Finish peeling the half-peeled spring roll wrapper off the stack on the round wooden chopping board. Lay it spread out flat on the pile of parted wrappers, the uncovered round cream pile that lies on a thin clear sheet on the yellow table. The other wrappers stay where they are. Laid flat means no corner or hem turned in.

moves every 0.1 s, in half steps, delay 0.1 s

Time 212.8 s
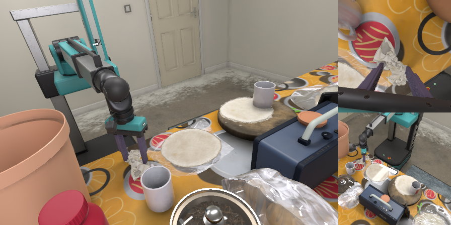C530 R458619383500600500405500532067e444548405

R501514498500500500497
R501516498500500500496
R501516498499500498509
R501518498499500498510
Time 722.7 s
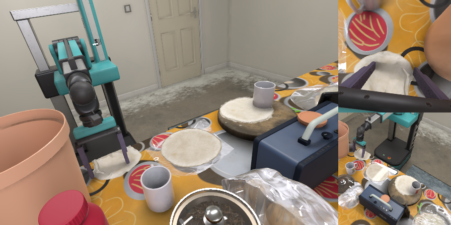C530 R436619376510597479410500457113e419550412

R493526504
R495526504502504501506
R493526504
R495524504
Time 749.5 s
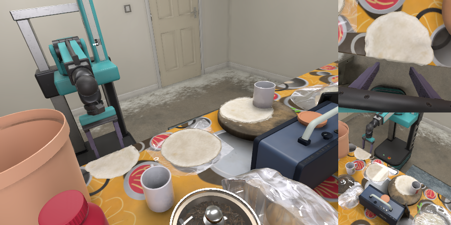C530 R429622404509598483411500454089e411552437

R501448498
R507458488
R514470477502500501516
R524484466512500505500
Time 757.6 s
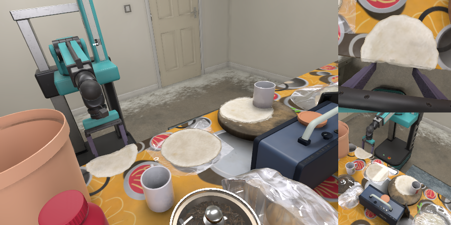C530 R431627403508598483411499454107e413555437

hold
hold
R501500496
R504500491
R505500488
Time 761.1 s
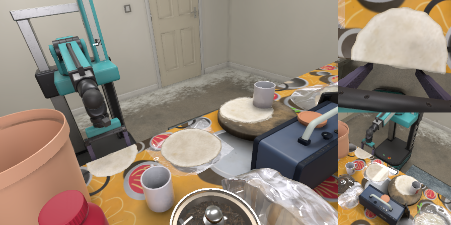C530 R430636403509598483411500454127e412563436

R500500500
hold
hold
R501488502500500500493
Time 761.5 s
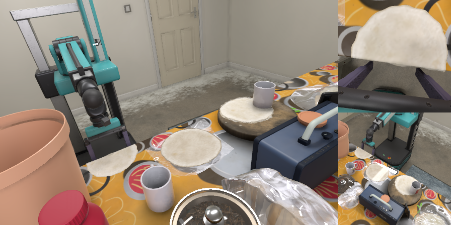C530 R430636403509598483411500454127e412563437

R499476504500500500460
R498470507500500500460
R498470507500500500460
R499470504
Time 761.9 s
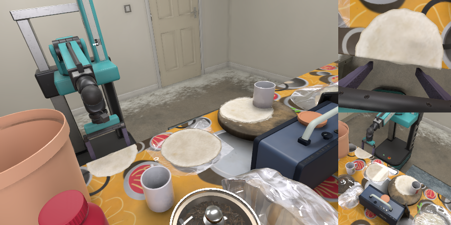C530 R430632404509598483411500454127e412559438

R499472504502500499460
R502484499502500501460
R506494490500500500460
R507500488500500500460
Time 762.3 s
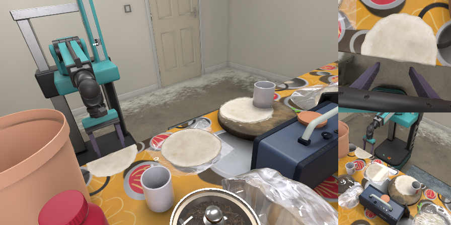C530 R430627405509598483411500454087e412555438

R506500490500500500460
R503500495500500500470
hold
hold
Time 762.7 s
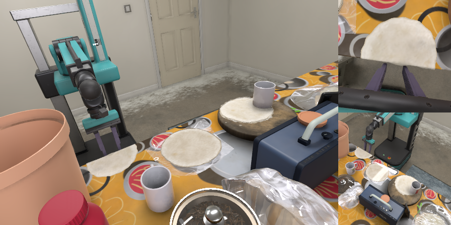C530 R431627403509598483411500454047e413555436

hold
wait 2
R501500498
R504500493
R507500488
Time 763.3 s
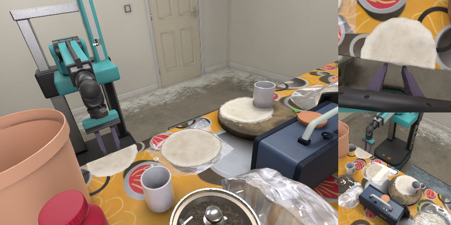C530 R431627403509598483411500454043e413555436

R507500488
R508500485
R509500481
R511500480
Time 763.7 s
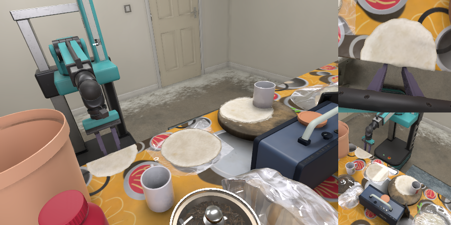C530 R431627402508598485411500454043e414555434

hold
hold
R511504480493500498503
R512510478
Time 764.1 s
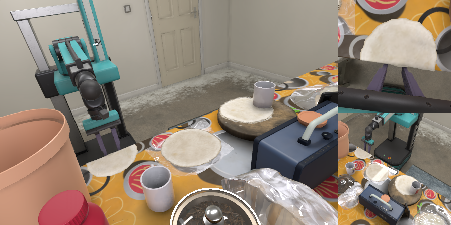C530 R431627402507599486411500454043e414555433

R512516476493500496506
R514518475
R513522473493500496503
R513524473
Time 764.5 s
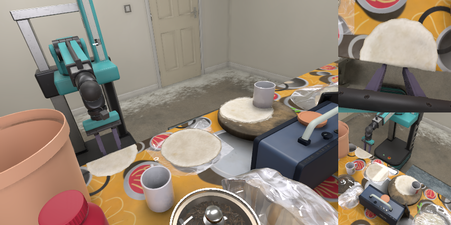C530 R431628402507599486411500453048e414556433

R513524473493500496504
R515524473
R515524473493500496505
R515528473
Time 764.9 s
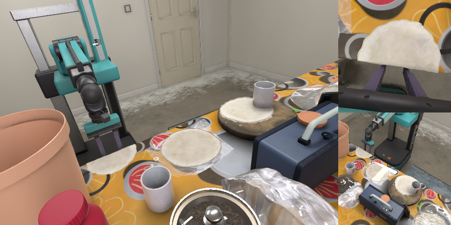C530 R431631402507599486412500453051e414558433

R513528473493500496504
R513526473
R515526473
R515522473
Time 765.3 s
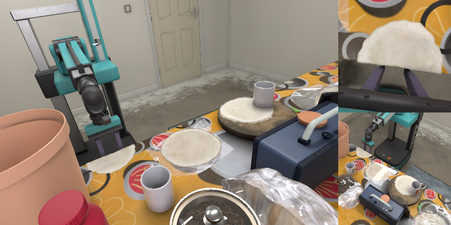C530 R431633402507599486411500454057e415560433

hold
hold
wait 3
R512518478
R508518485
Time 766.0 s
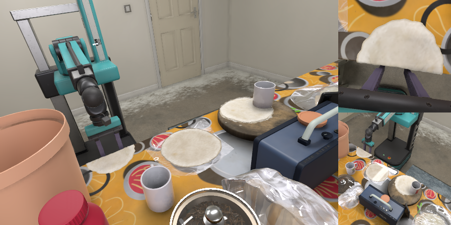C530 R431634402507599486411500453057e414561433

R506518490
R503514497
R499510504
R494508510
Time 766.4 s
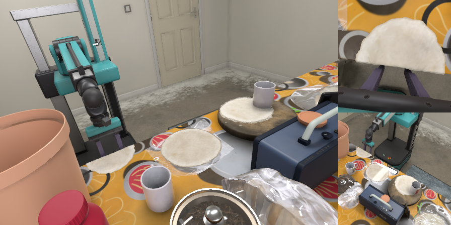C530 R431635402509598484411500453059e413562435

hold
hold
R500500500
hold
hold
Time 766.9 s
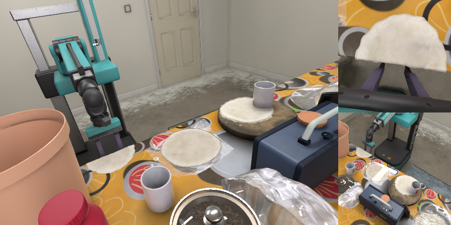C530 R430636404509598483411500454059e412562437

R504490505500500500504
R507478509500500500535
R510470512
R510470512500500500540
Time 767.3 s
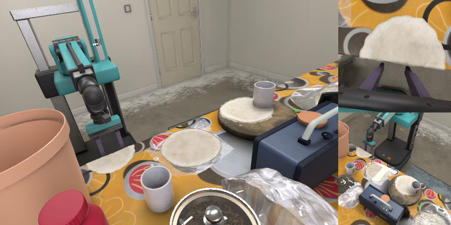C530 R431633405509598483411500454073e413560438

R510470512500500500520
R509474510
R508484500
R508494492
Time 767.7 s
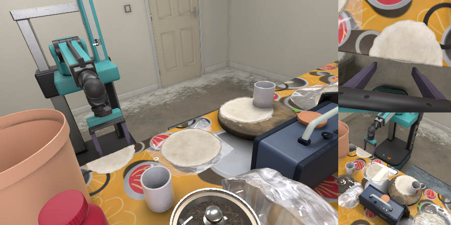C530 R433627407509598483411500454104e414555440

R505500488
R504500491
R503500495
hold
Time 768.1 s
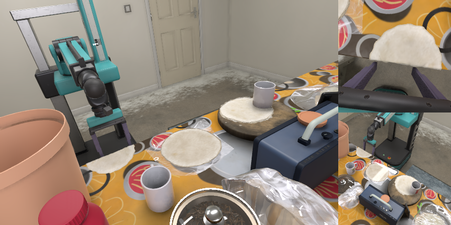C530 R434627405509598483411500454104e415555438

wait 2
R501500498
R504500493
R505500488
R505500488
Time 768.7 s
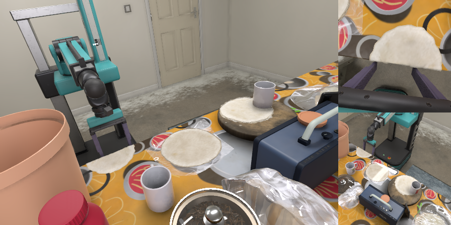C530 R435627404509598483411500454104e416555437

R506500486
R508500483
R509500481
hold
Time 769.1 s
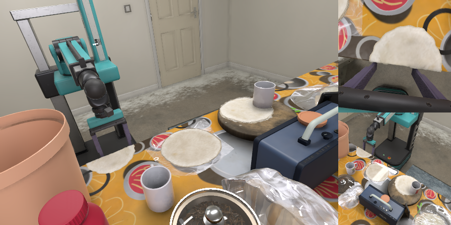C530 R435627404508599485411500454104e417555436

hold
R509504481493500498504
R512508482
R514512482493500498508
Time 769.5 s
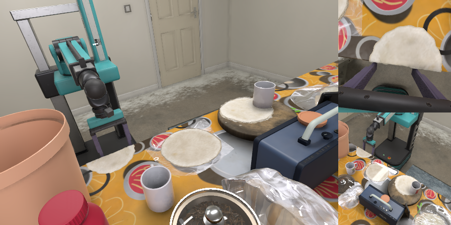C530 R435627404507599486411500453104e417555435

R515516479
R515518479495500495512
R515518479
R516518477495500495504
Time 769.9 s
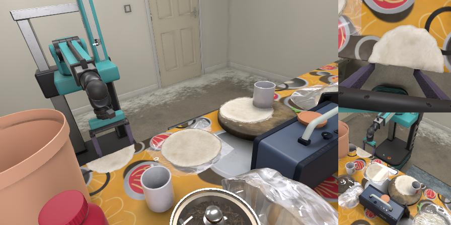C530 R435629404507599486411499454116e418556435

R516520477
R516520477493500496505
R519524478
R519520478
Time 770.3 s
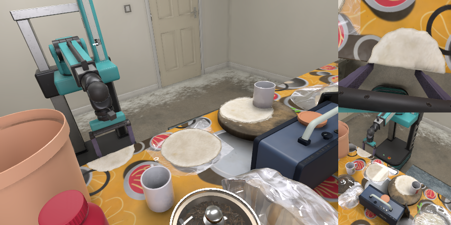C530 R436631405506599486411499454124e419558435

R518516476494500493500
hold
hold
hold
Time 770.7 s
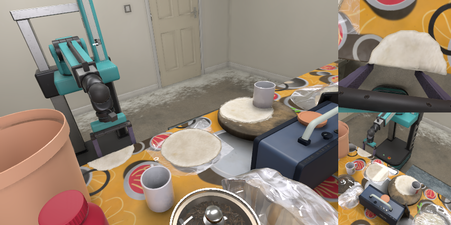C530 R436632405506599486411499454123e419559435

R514510482
R509510487
R507510494
R502510499
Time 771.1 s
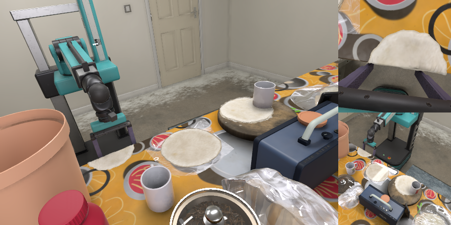C530 R436632405507599485411499454124e419559436

R500508506
R495506512
R494504510
hold
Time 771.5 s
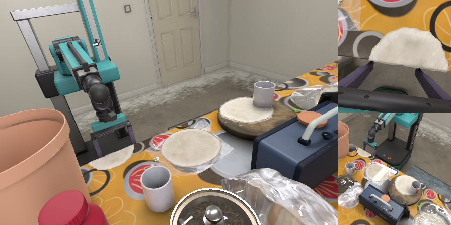C530 R435633406508598483411499454124e417560439

hold
hold
hold
R491502496500500500493
R479506493500500500460
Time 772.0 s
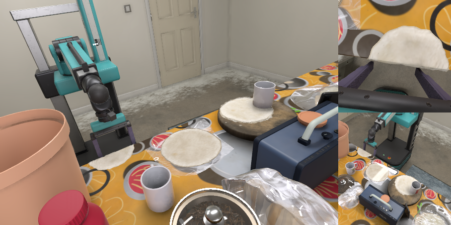C530 R435633406509598483411500454124e416560439

R475508492500500500460
R473508493500500500460
R474506491500500500460
R477506492502500499460
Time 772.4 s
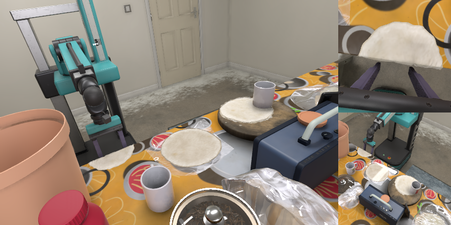C530 R431635405509598483411500454084e412561438

R489504491500500500465
R499502490500500500500
R505500488
R506500490
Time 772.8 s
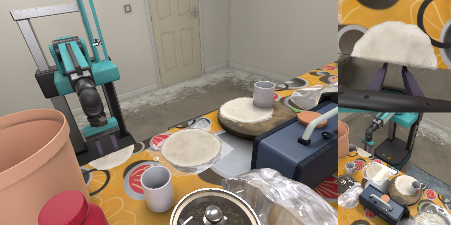C530 R428636403509598483411500454043e410562437

hold
hold
hold
R501500498
R504500493
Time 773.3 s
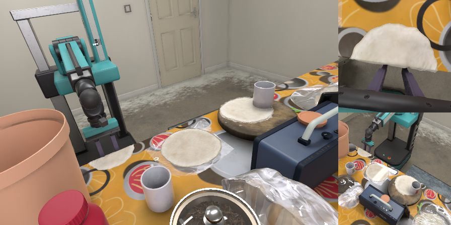C530 R429636402509598483411500454043e411562435

R506500490
R506500490
R507500488
R506500486
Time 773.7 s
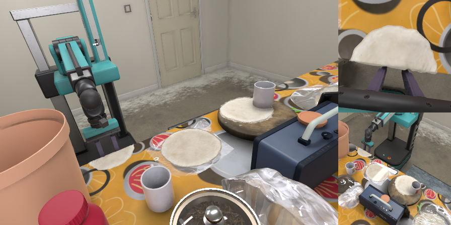C530 R429636401509598484411500454043e412562434

R508500485
hold
hold
R508502485495500497505
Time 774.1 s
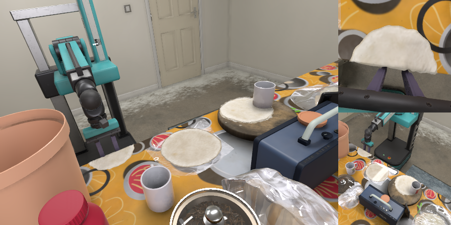C530 R429635401508599486411500454043e412562433

R508506485
R508510485495500497511
R506514484
R506514484495500497507
R508514483
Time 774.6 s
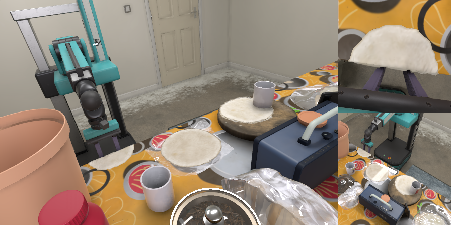C530 R429637401508599486412500453053e412563433

R506514484495500497506
R506514484
R506510486
hold
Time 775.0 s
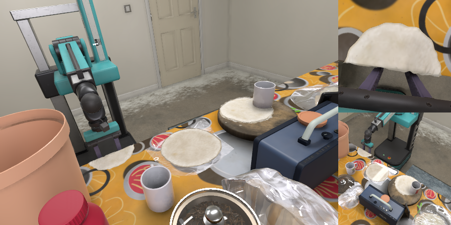C530 R429639401508599486411500454064e412565432

hold
hold
R501504498498500499500
R500504500496500499500
R497504505
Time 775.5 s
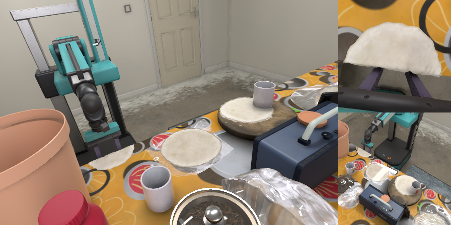C530 R429639401508599485411500454064e412565433

R494502510498500499500
R493500512
R493500512
R496500509
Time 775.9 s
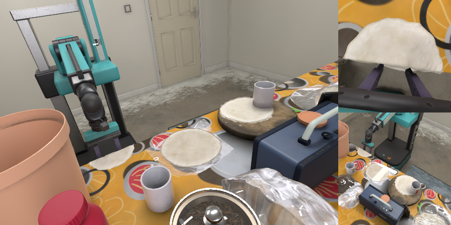C530 R428640402509598483411500454065e410566436

hold
R500500500
hold
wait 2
R496488499
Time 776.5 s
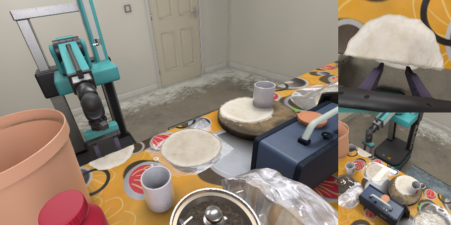C530 R427640404509598483411500454065e410566437

R493476496500500500513
R491470496
R490470494500500500528
R488468495
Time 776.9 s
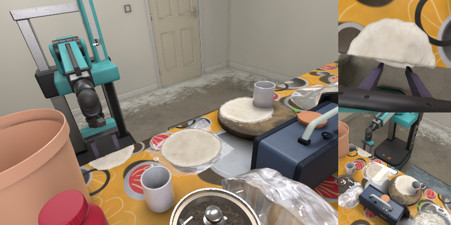C530 R426635403509598483411500453077e409562437

R488470495500500500508
R491472496
R493474496
R498484492
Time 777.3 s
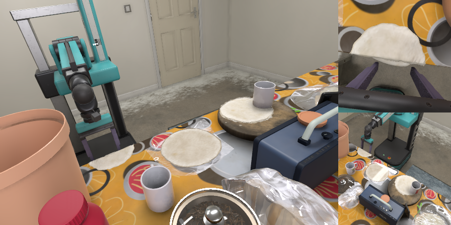C530 R424629402509598483411500453096e407557436

R503494489
R505500488
R506500490
hold
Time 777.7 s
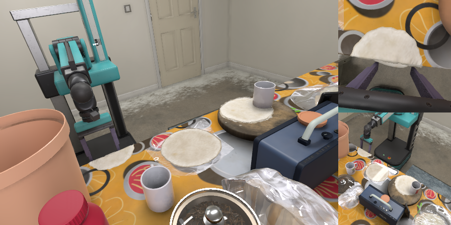C530 R424628400509598483411500453096e407555434

hold
hold
hold
R503500495
R506500490
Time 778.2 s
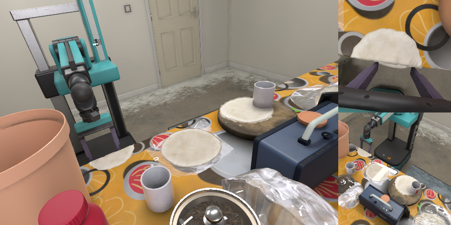C530 R424628400509598483411500453096e407555434

R507500488
R506498486
R508500483
R510500483
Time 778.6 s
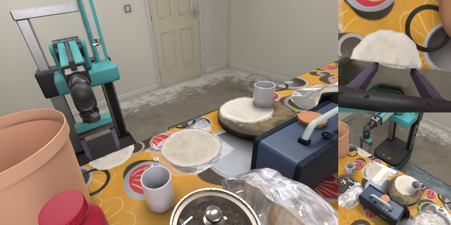C530 R425628399508599485411500454096e408555432

R509500481
hold
hold
hold
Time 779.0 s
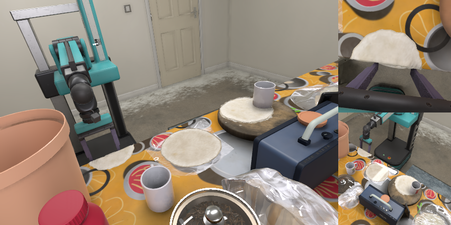C530 R425628399508599486411500454096e409555431

R509500479493500498506
R508502477
R506504476493500496512
R505506472
R503508472493500496517
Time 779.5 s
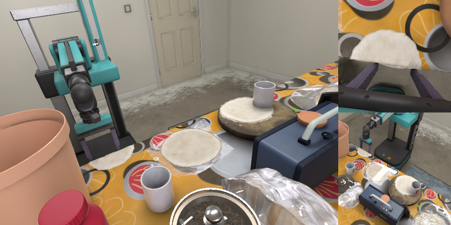C530 R425628399508599486411500453097e409555430

R505506472
R505508472491500498506
R504508470
R504508470491500498507
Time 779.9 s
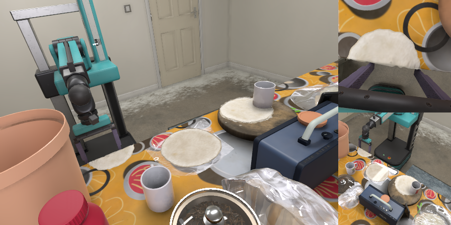C530 R423629398508599487412501453119e408556429

R502510470
R504508470
hold
hold
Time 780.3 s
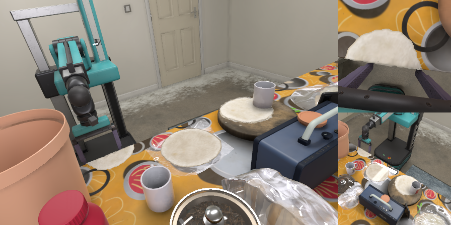C530 R423629398508599487412501453125e407557429

hold
hold
R504506478
R500506484
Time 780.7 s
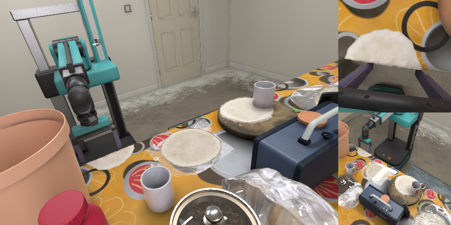C530 R423629398508599487412501453125e407557429

R497506490
R495506495
R493504504
R491504511
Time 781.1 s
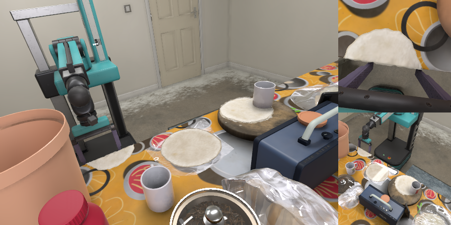C530 R422630398509599485412501453126e406557431

hold
R497500503
hold
hold
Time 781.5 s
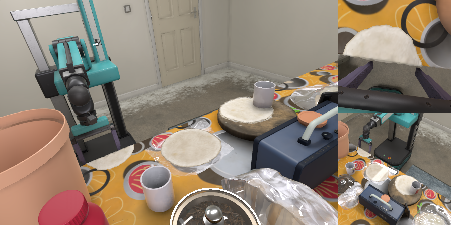C530 R421630399509598483412500453126e405557433

hold
hold
R500484500
R501464502
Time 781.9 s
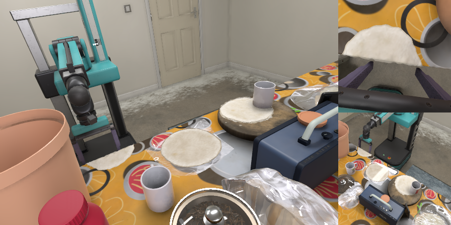C530 R421630399509598483412500453126e405557433

R499448502
R499440502
R498440501
R502444499
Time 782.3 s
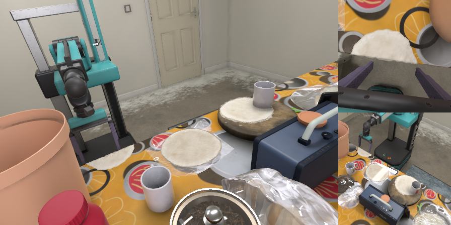C530 R421621400509598483412500453126e404550434

R510458491
R522470481500500500486
R538482471505500503500
R550488463512500505460
